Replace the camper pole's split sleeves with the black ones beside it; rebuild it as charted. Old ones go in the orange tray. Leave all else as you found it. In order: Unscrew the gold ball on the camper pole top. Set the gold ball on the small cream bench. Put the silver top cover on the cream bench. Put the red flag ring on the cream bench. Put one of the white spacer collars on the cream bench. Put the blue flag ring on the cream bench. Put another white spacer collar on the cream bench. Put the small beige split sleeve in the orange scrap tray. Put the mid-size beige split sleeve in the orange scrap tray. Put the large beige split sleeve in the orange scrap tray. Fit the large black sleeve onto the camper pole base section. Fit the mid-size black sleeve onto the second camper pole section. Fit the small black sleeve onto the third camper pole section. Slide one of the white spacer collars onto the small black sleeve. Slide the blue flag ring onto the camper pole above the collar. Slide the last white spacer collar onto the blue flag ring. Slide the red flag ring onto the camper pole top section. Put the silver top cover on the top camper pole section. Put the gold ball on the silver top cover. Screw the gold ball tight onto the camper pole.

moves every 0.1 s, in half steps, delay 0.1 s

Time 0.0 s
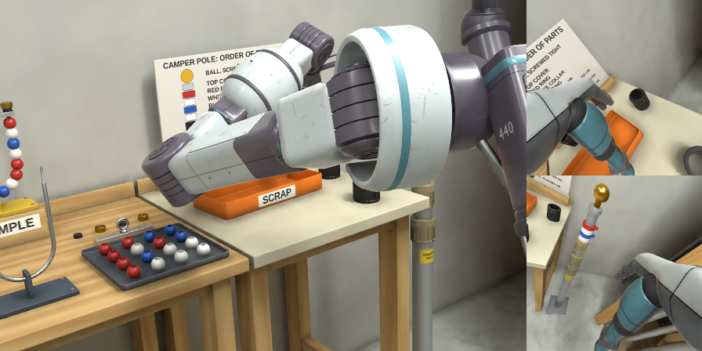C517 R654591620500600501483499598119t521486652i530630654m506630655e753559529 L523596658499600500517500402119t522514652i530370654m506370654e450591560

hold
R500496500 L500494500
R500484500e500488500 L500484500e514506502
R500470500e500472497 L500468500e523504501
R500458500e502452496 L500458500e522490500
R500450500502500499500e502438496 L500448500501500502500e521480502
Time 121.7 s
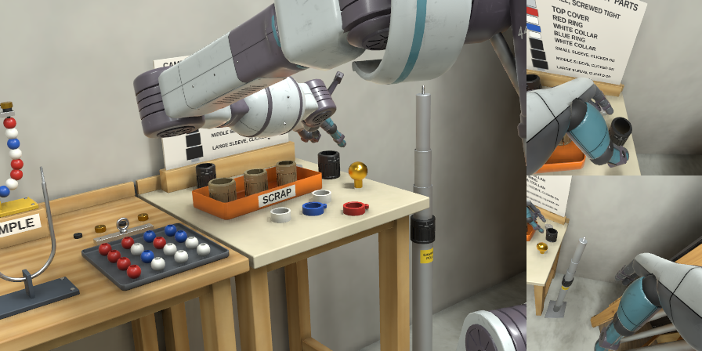C517 R654552620500600501483499598119t521486652i530630654m506630655e749479523 L531609679550571550570500429049t522490653i521394655m509446593e450553544

L474496508500500500500e491492494
hold
hold
hold
hold
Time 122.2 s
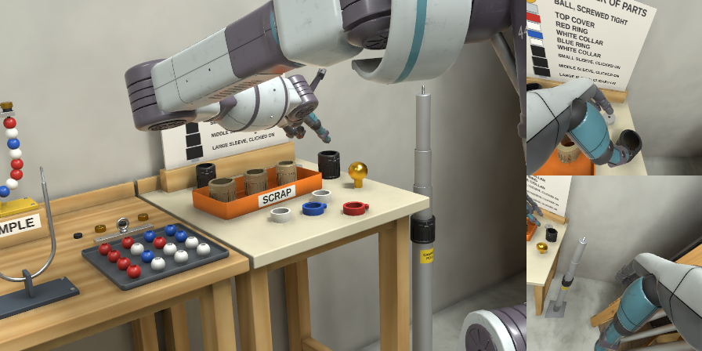C517 R654552620500600501483499598119t521486652i530630654m506630655e749478523 L524607681551571549570500429049t522490653i521394655m509446593e448551543

hold
L510518508
L521536517
L529550524
L529550528e537526525
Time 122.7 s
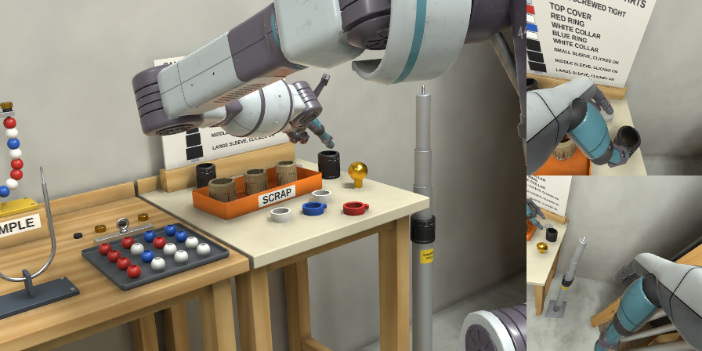C517 R654552620500600501483499598119t521486652i530630654m506630655e749478523 L527612684551571549570499429049t522490653i521394655m509446593e451553545

L528546527e537522525
L527540525t500498500i500502500e538524523
L523532523t500494500i500505500e535522519
L520528518t500491500i500508500e530518515
L511516509t500489500i501510500e517510507
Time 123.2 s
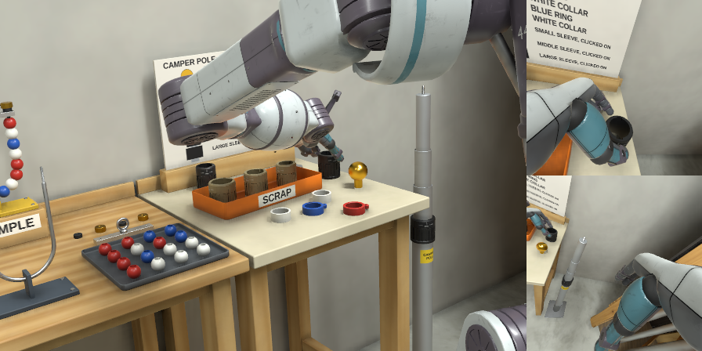C517 R654552620500600501483499598119t521486652i530630654m506630655e749479523 L534623691551571549570499428044t522487653i521397655m509446593e461560551

L502506503t500489500i501511500e507504503
L498500501t500498500i500503500m500500499
Lt501487498i502513498m500500497
Lt501475495i503525495m500501496
Lt502470493i504530493m500501496
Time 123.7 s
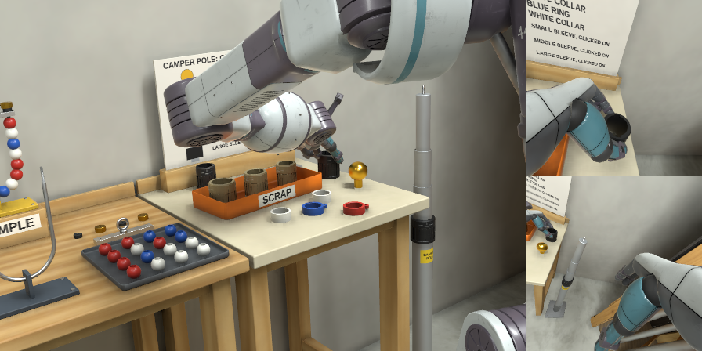C517 R654552620500600501483499598119t521486652i530630654m506630655e749478523 L535625692551571549570500429034t522480653i522404655m509446591e463561553

Lm500500496
Lt502468493i505532493m500500496
Lm500500496
Lm500500496
L500496500
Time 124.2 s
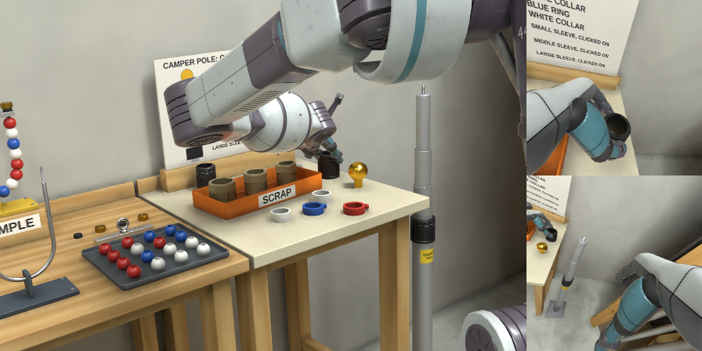C517 R654552620500600501483499598119t521486652i530630654m506630655e749478523 L535624692550571549570500429033t521479653i522405654m509446585e463561553

L500474500m500500496
L503448498
L511426492e481464504
L526416482500500500500m500499498e482460505
L546408468500498500500e486464507
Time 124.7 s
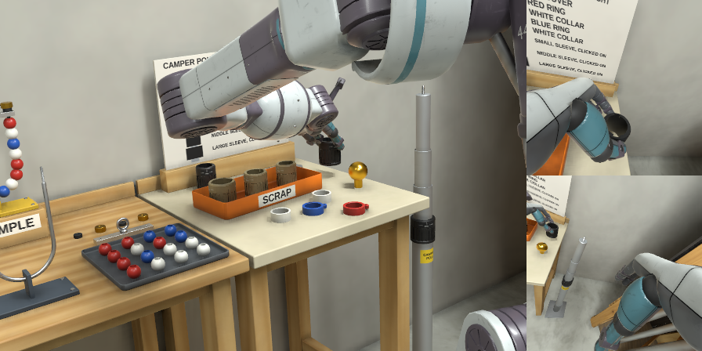C517 R654552620500600501483499598119t521486652i530630654m506630655e749479523 L537612690550571550570500429033t521479653i522405655m509446580e461557553

L566408454e494470509
L577406446498498501500t503468493m500499499e503474515
L580402444500496500500e509472520
L582406443e515472526
L580408444498498501500e522472531
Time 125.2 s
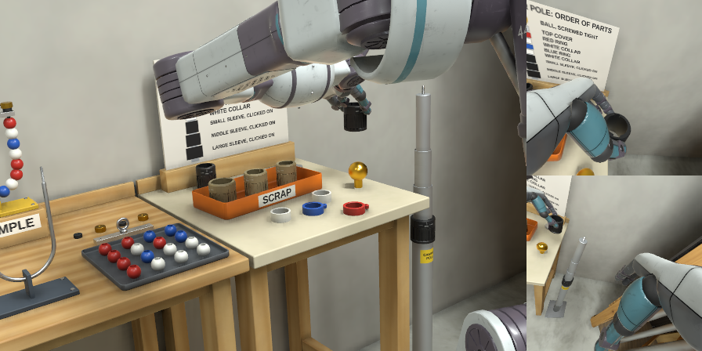C517 R654552620500600501483499598119t521486652i530630654m506630655e749478523 L555586677549570552573500431034t521479653i522405655m509445578e459549556

L580406444498498501500e530468535
L582408446498498501500e535468539
L577410449e540466540
L571420451497498500500e542470539
L556436461e536474531
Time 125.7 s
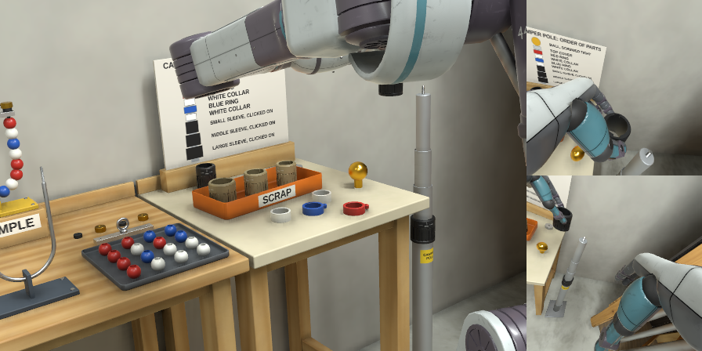C517 R654552620500600501483499598119t521486652i530630654m506630655e749478523 L576562663547571553574501433034t522479653i522405655m509445578e467541565

L539456475e528480522
L521478488500500500500
L505494497
hold
hold
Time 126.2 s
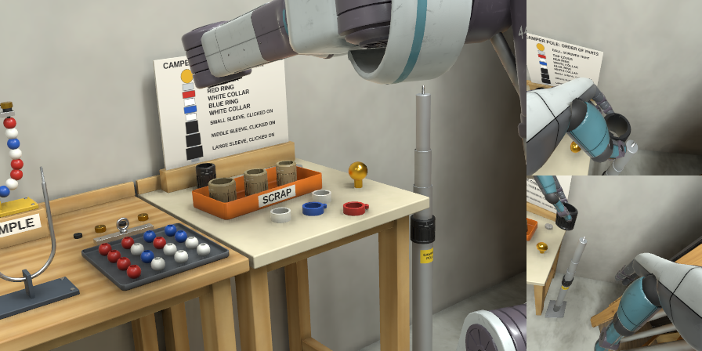C517 R654552620500600501483499598119t521486652i530630654m506630655e749478523 L583554658547571553575500434034t522479653i522405655m509445578e473537570

L514498517
L531500534
L546500548e551494531
L549504556e556492532
L545514551e554500526
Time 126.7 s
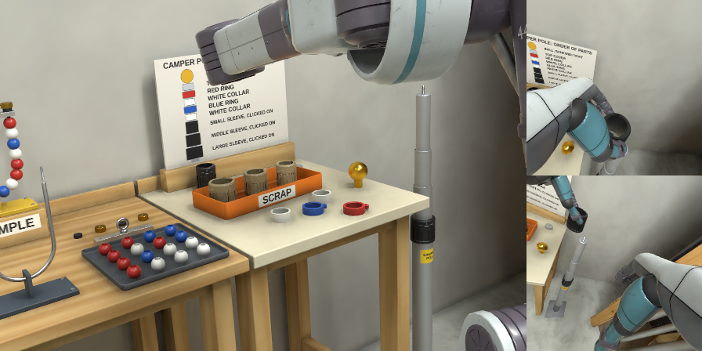C517 R654552620500600501483499598119t521486652i530630654m506630655e749478523 L590554666547571553575500433034t522479653i522405655m509445578e479537574

L536526541e544510518
L520540522e526520506
L507550507e510528498
L500554503e503528493
L500558500e501530492
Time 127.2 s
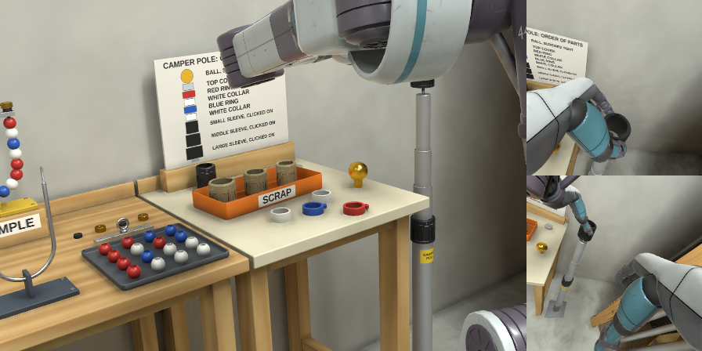C517 R654552620500600501483499598119t521486652i530630654m506630655e749478523 L597564674547571553575500433034t522479653i522405655m509445578e489540578

L500558500e501530492
L500564500e503532491
L499574498e504536488
L499578498e504538488
L499584498e506542488
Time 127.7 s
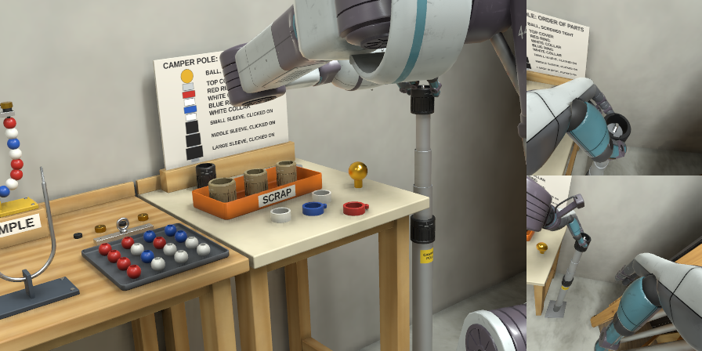C517 R654552620500600501483499598119t521486652i530630654m506630655e749478523 L597581674547571553575500433034t522479653i522405655m509445578e489548575

L498586501e508542487
L500584500t504468493e510538486
L502582499e511538485
L499584498500498500500e512540486
L499580498e512538486
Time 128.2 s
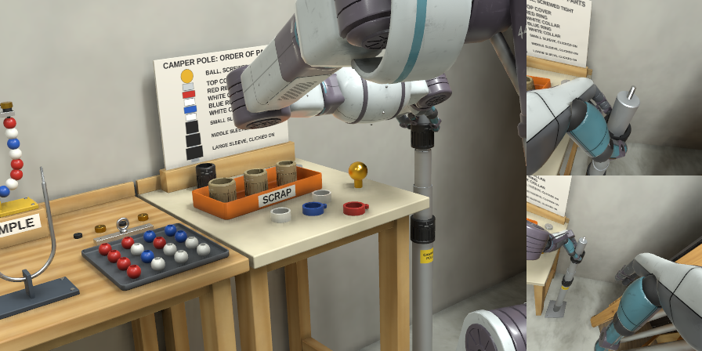C517 R654552620500600501483499598119t521486652i530630654m506630655e749478523 L597605674547571553575500434034t523479653i522405655m509445578e491559571

L500566500e509530489
L500548500e507520493
L499526498500500500500e504510495
Le500504497
hold
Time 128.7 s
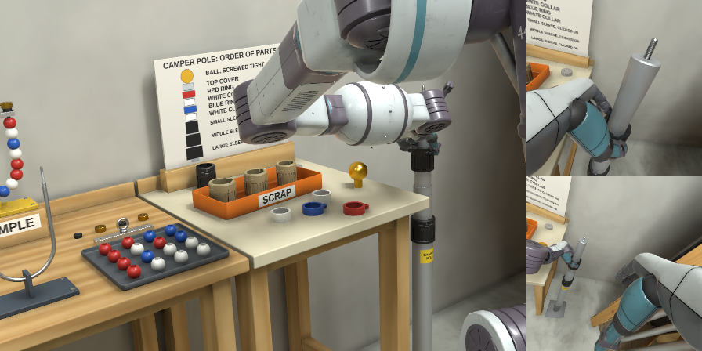C517 R654552620500600501483499598119t521486652i530630654m506630655e749479523 L597618674547571553575500434034t523479653i522405655m509445578e494566569

hold
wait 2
L502502499
L503506498
L502510499
L500512500
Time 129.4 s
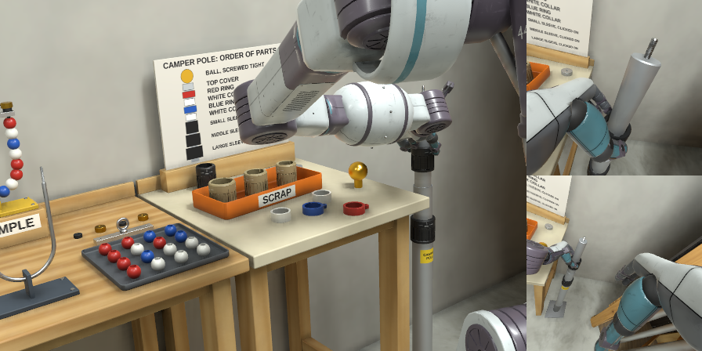C517 R654552620500600501483499598119t521486652i530630654m506630655e749478523 L597619674547571553575500434034t523479653i522405655m509445578e494566569

L500512500
L500510500
L500506500
hold
hold
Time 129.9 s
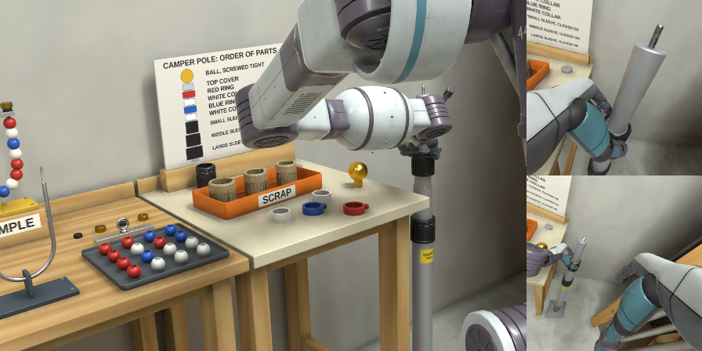C517 R654552620500600501483499598119t521486652i530630654m506630655e749478523 L597622674547571553575500434034t523479653i522405655m509445578e495568568

hold
L500522500t501467492
L498548501e510516493
L500566500e514522493
L500566503e516526491
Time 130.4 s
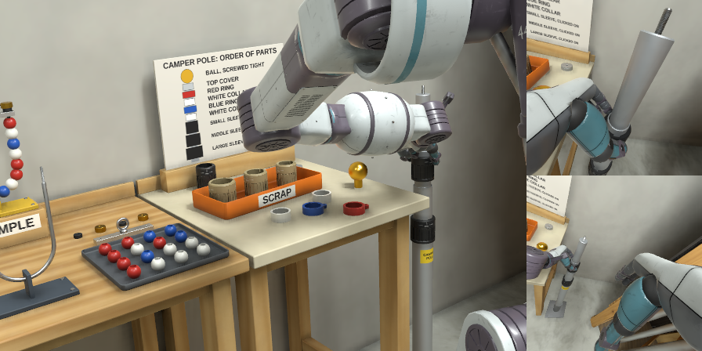C517 R654552620500600501483499598119t521486652i530630654m506630655e749478523 L597627674547571553575500434034t522479653i522405655m509445578e496570567

L499568498e516530489
L497558500e515524490
L498540501
L498528501
L498524501
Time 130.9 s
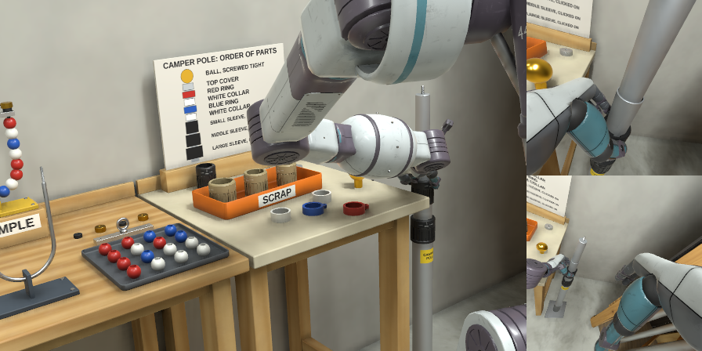C517 R654552620500600501483499598119t521486652i530630654m506630655e749479523 L597642674547571553575500434034t522479653i522405655m509445578e500576565

L498522501
L498528501
L500534503
L500532503
hold
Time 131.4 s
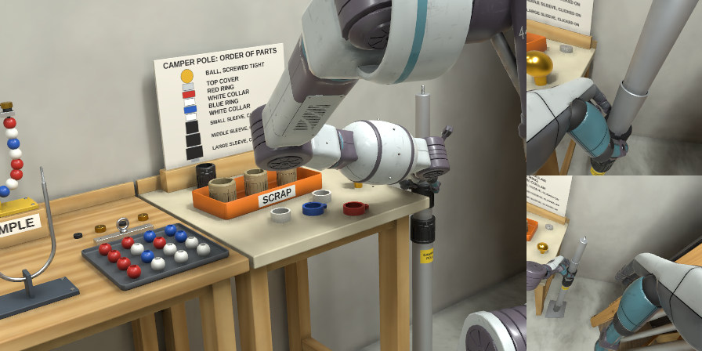C517 R654552619500600501483499598119t521486652i530630654m506630655e749478523 L597645674547570554575501434034t525479653i523406655m509445578e501579564

hold
hold
L501518504e506498505
L501508504
L501498504
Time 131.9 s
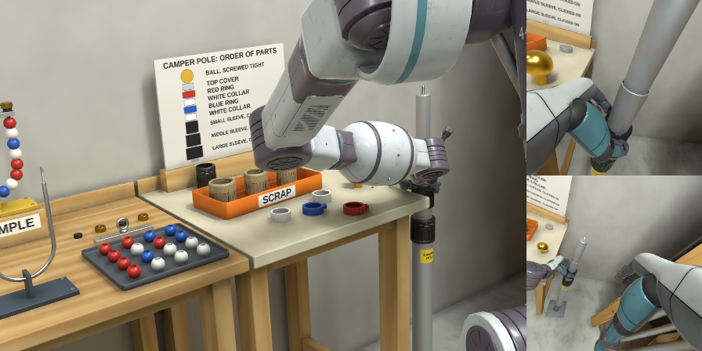C517 R654552619500600501483499598119t521486652i530630654m506630655e749479523 L597645673547570554575501433034t526479653i523406655m509445578e501578564

L501492504
L501492504
hold
Lt503468493
hold
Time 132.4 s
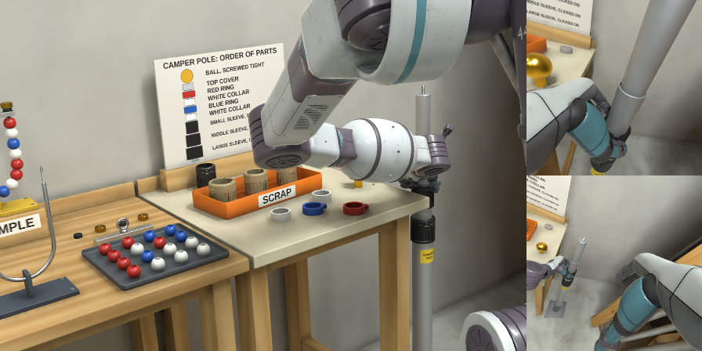C517 R654552620500600501483499598119t521486652i530630654m506630655e749479523 L597644674547571553575500434034t522479653i521406654m509445578e501578564

hold
L500498503t502484498i502516498
L500502503t500499500i500499500
Lt500500499
Lt500499500i500499500
Lt500499500i500499500
Lt500499500i500499500
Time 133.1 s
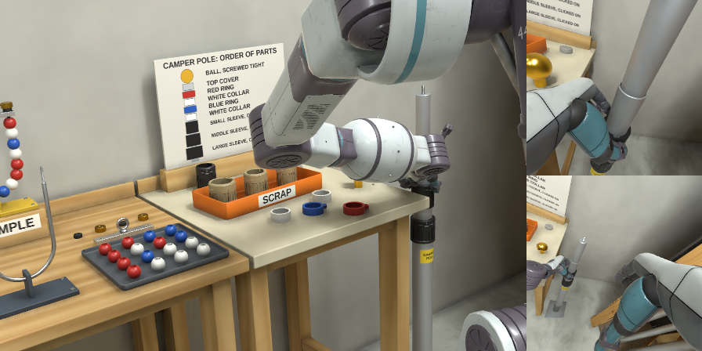C517 R654552620500600501483499598119t521486652i530630654m506630655e749479523 L597644674547571553575500434038t522483653i521404655m509445578e501578564

Lt500503500i500495500m500500501
L500498500t500507500i500492500m500501507
L499476498t500511500i500490500m500502509e492486506
L498452497t500507500i500494500m500502509e482476510
L492430491t500502500i500498500m500500507e469468507
L484422480m500499505e456468504
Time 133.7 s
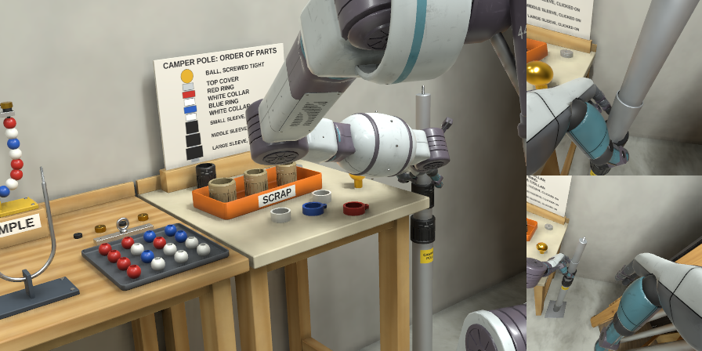C517 R654552620500600501483499598119t521486652i530630654m506630655e749478523 L597638674547570554575500434051t521492653i521394655m509447587e499575565

L471416469t500498500e442466497
L460428457t500497500i500502500m500499502e434472490
L450436457500498500500t500497500e430474483
L438442460500496500500t501489500i501510500m500500498e432474479
L417456472497488500500t500499500i500501500m499500500e433478474
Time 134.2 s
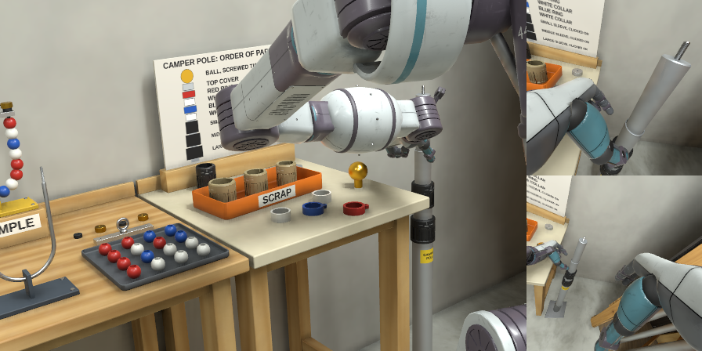C517 R654552620500600501483499598119t521486652i530630654m506630655e749479523 L588619665546570554576501435049t521489653i521395655m509445593e483567563

L396472487497480500500t500501500m500500501e437484469
L383488496500476500500t500503500i500497500e442490465
L376492504500472500500t500501500i500499500e446490464
L374496505500470500500e450490467
L374496505498470501500e453490467
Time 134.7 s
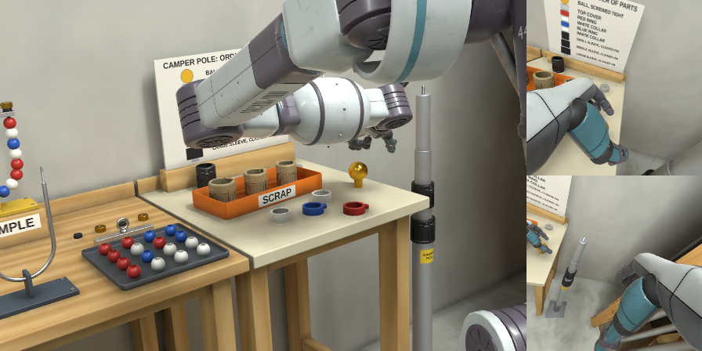C517 R654552620500600501483499598119t521486652i530630654m506630655e749479523 L559611661536570561586500450046t522487653i521397655m509445593e467563555

L374496505498470501500e456490468
L375494506501470502500e459488470
L375498506501470502500e464490469
L375496506498470501500e466490472
L375494506498470501500e469486473
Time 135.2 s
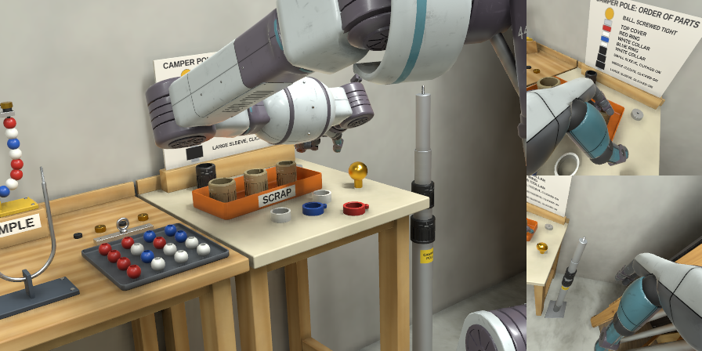C517 R654552620500600501483499598119t521486652i530630654m506630655e749479523 L524610662518570569597500475046t522487653i521397655m509445593e455560545

L377498505498472501500e471488476
L376494508501472502500e474486477
L377498505500470500500e477490482
L378492507500470500500e481488484
L377496505498470501500e484490487
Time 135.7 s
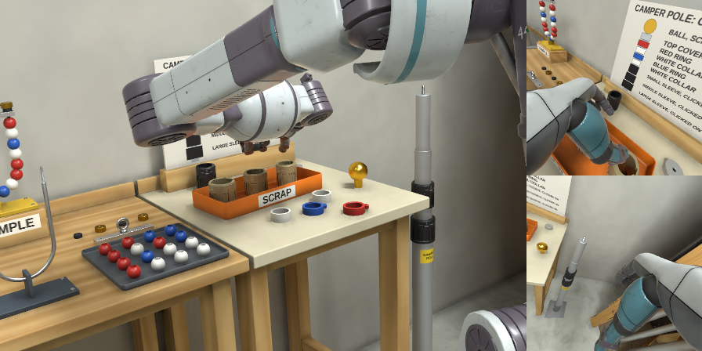C517 R654552620500600501483499598119t521486652i530630654m506630655e749479523 L489608664499570571600499502046t522487653i521397655m509445593e447556538

L385494507500472503500e489488491
L397496506501476502500e491490494
L420496504500480500500
L445500502498486501500
L475498503
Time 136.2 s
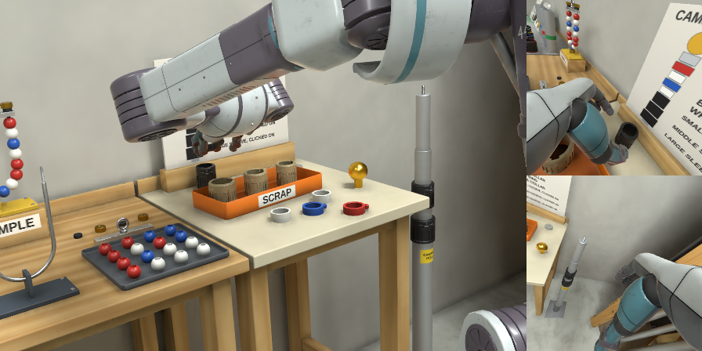C517 R654552620500600501483499598119t521486652i530630654m506630655e749478523 L459607665482571568597499526046t522487653i521397655m509445593e443553536

hold
hold
hold
hold
L496518512
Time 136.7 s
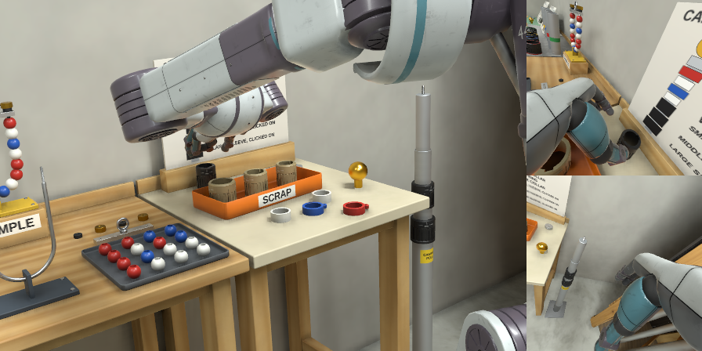C517 R654552620500600501483499598119t521486652i530630654m506630655e749478523 L456607665480571568596500528046t522487653i521397655m509445593e443554536

L493536525
L490548534e526514523
L489548540e528514527
L490544538e530516525
L491542533t500498500i500502500e529516524
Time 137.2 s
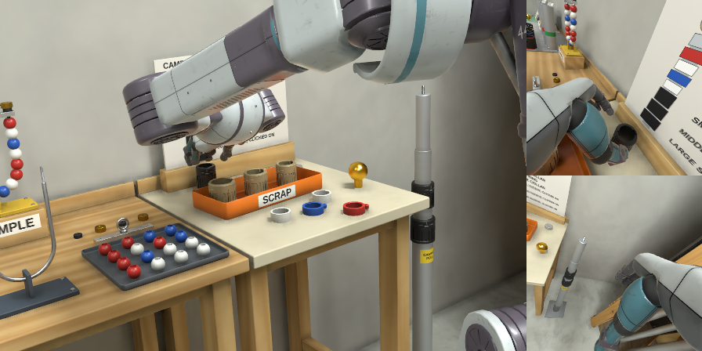C517 R654552620500600501483499598119t521486652i530630654m506630655e749478523 L454616672480571568596500528046t522487653i521397655m509445593e449557540

L489532530t500494500i500505500
L491528526t500491500i500508500
L495518513t499489500i500510500
L499504506t500489500i501511500
Lt500498500i500504500m500500499
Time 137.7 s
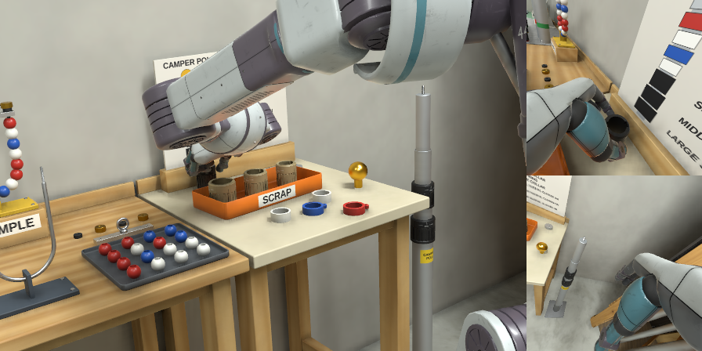C517 R654552620500600501483499598119t521486652i530630654m506630655e749478523 L452624680480571567596500528033t522479653i521405655m509445593e455560546

Lt501488498i502514498m500500497
Lt502476494i503525494m500501496
Lt503470492i505530492m500500496
Lt503471493m500500496
Lt503468492i505532491m500500496
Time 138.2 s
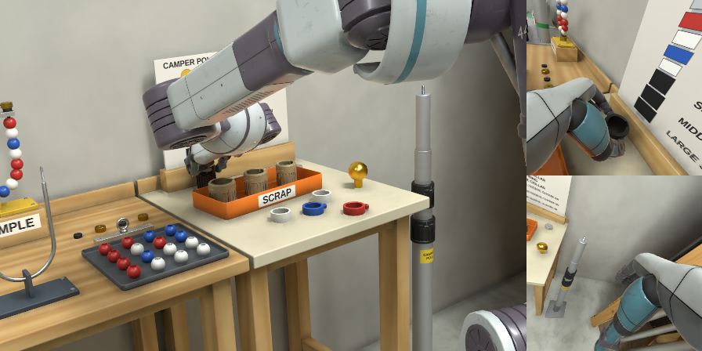C517 R654552620500600501483499598119t521486652i530630654m506630655e749478523 L452624680480571568596500528029t521476653i522408655m509446589e455560546

Lm500500496
Lm500500496
L500496500
L502476499m500500496
L504452499
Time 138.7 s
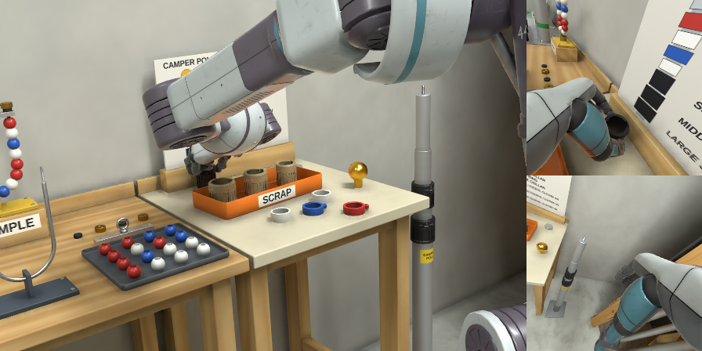C517 R654552620500600501483499598119t521486652i530630654m506630655e749478523 L452624680480571568596500528029t521476653i522408655m509445583e455560546

L516434499502502499500e481472497
L537430494500508500500m500499498e478468496
L565432489500516500500e480474492
L591440483500520500500e484482491
L606448480500524500500e489486495
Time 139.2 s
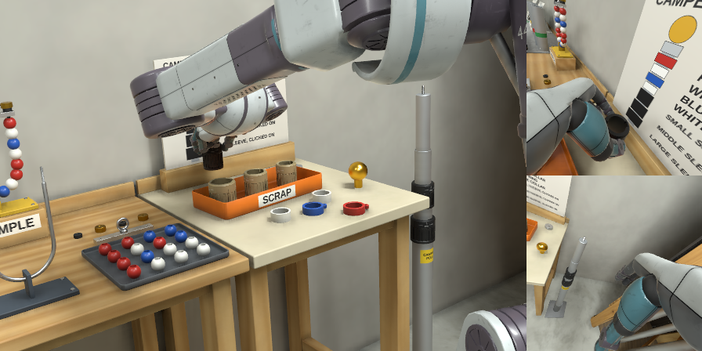C517 R654552620500600501483499598119t521486652i530630654m506630655e749478523 L460608678484571569597500522029t521476653i522408655m509445579e450554544

L610452479499526498500e492488499
L612450483499526498500e496488505
L614452482500526500500e501488509
L614452479500526500500e505488511
L613448480500526500500e507486514
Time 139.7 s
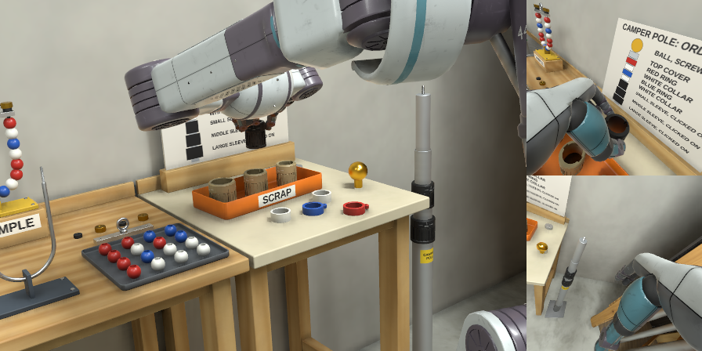C517 R654552620500600500483499598119t521486652i530630654m506630655e749479523 L490594673500571571600500500029t521476653i522408655m509444579e448550544

L613450480499526498500e511488519
L612452483499528498500e515488521
L612450483500528500500e518486526
L614450482500526500500e522486528
L613454480499526498500e526488531
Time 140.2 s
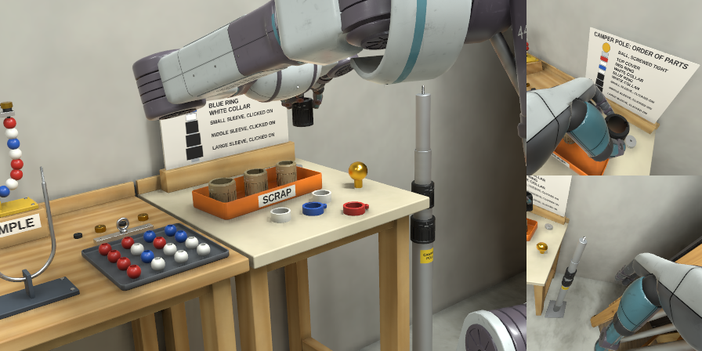C517 R654552620500600501483499598119t521486652i530630654m506630655e749478523 L522580668517571569597501475029t521476653i522408655m509444579e452546550

L612446483500526497500e527484532
L611450481499526498500e531486534
L611450481500526500500e535484536
L609450482500526500500e538482537
L609452482500526500500e541482537
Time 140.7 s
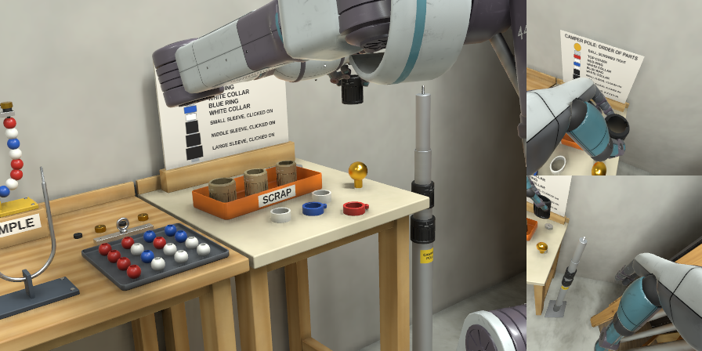C517 R654552620500600501483499598119t521486652i530630654m506630655e749478523 L553566663533571562588500453029t521476653i522408655m509444579e461543560

L605454483499524498500e542482536
L593458484499522498500e539482531
L570466488502518499500e530486523
L546478492502512499500e520492515
L524490496t505468492
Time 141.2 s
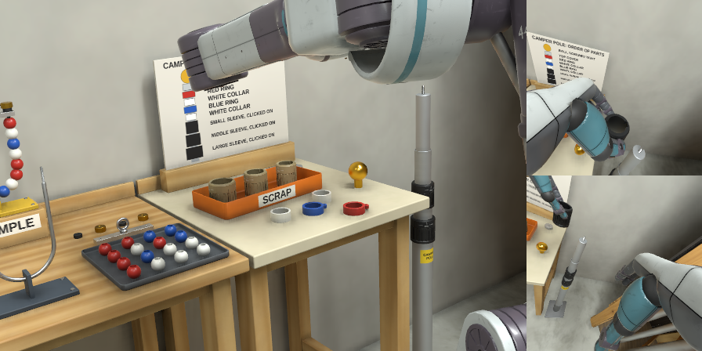C517 R654552620500600501483499598119t521486652i530630654m506630655e749478523 L580555658545571554577500436029t521476653i522408654m509444579e471538569

hold
hold
hold
L514500517
L532500536
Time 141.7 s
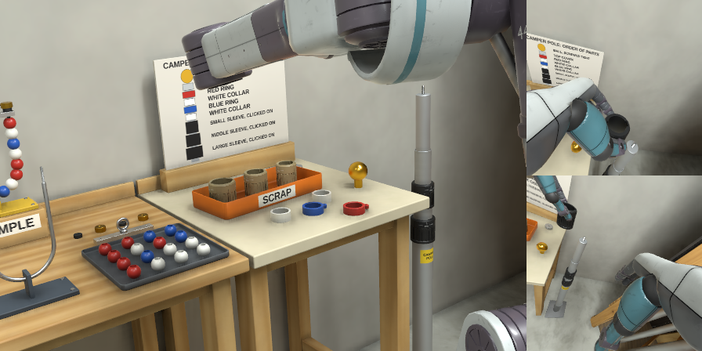C517 R654552620500600501483499598119t521486652i530630654m506630655e749479523 L583554658547571553575500434029t523476653i522408654m509444579e473538570

L547502550e549494529
L550506555500500500500e555492530
L544516550e550502523
L533530538e540512516
L518544522e523522506
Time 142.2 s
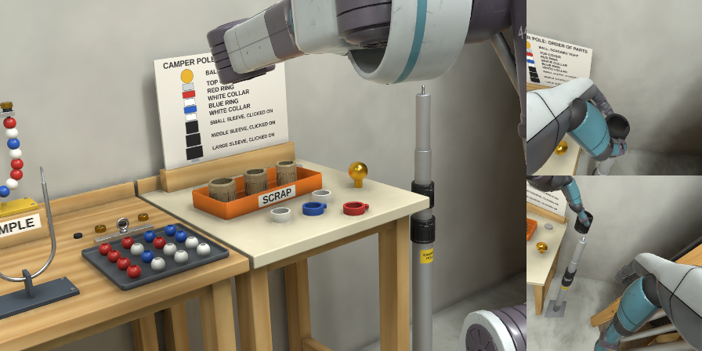C517 R655552620500600501483499598119t521486652i530630654m506630655e749478523 L594555670547571553575500434029t523476653i522408654m509444579e486537577

L507550510e509528496
L500554503t502468492i505531492e501528492
L499556498e500528490
L499558498e500530490
L500554500e501528492
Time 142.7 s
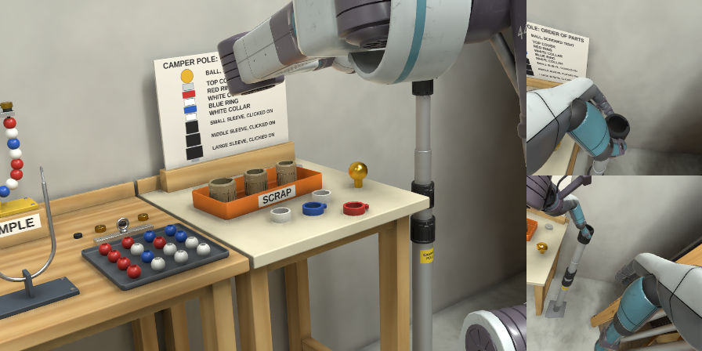C517 R654552620500600501483499598119t521486652i530630654m506630655e749478523 L597569674547571553575500434029t522476653i522408655m509444579e489544576

L500552500e501526492
L500542500e501520494
L499524498
hold
hold
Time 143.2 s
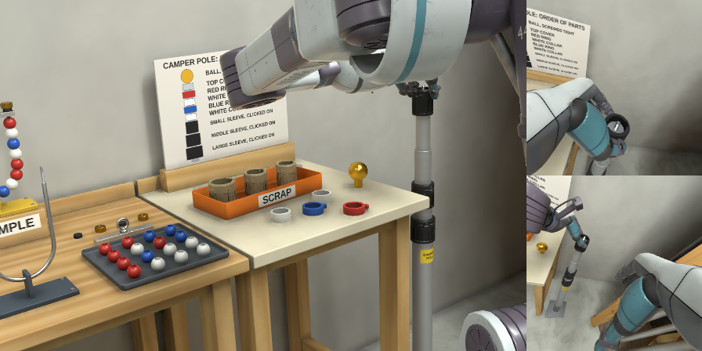C517 R654552620500600501483499598119t521486652i530630654m506630655e749479523 L597581674547571553575500434029t522476653i522408655m509444579e489550575

hold
L503502500
L503506500
L501510502
L500512500
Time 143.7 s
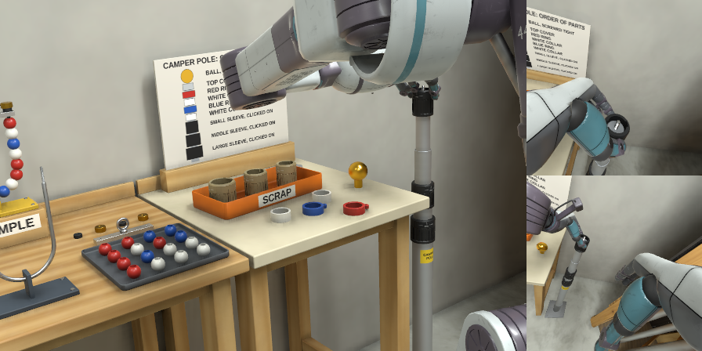C517 R654552620500600501483499598119t521486652i530630654m506630655e749479523 L597581674547571553575500434029t522476653i522408655m509444579e489550575

L500512500
L500512500
hold
hold
hold
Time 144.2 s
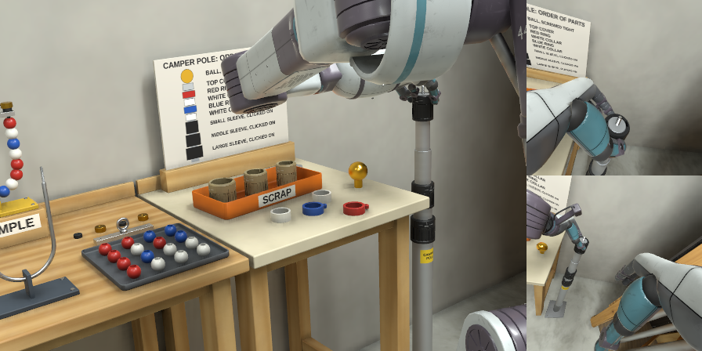C517 R654552620500600501483499598119t521486652i530630654m506630655e749479523 L597584674547571553575500434029t522476653i522408655m509444579e490552574

L499522498
L499544498e503518493
L500560500e504524492
L501562502e506526491
L500572497e506532488
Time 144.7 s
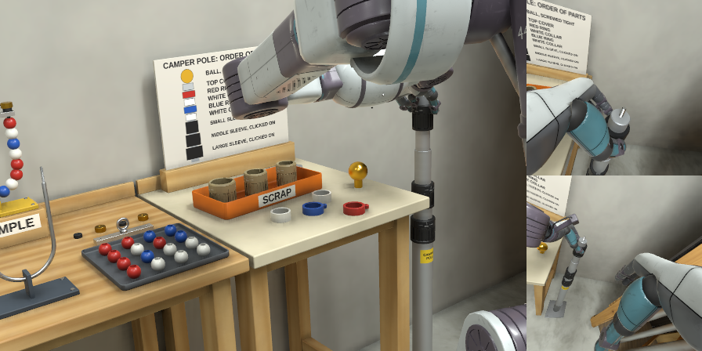C517 R654552620500600501483499598119t521486652i530630654m506630655e749479523 L597592674547571553575500434029t522476653i522408655m509444579e490555573

L500568500e508532487
L500566500e508532487
L499568498e509530489
L499560498e508528490
L498546501e509520492
